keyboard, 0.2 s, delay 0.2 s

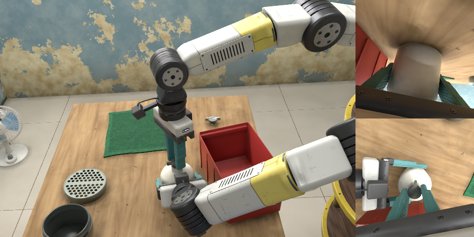R -44 668 753, 0 100 0, -53 0 85, 29. L -46 752 764, -15 50 85, -98 0 -18, 89. Camera 797, -4 58 81, 100 6 0

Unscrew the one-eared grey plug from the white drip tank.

R> q22 x29 L> x6
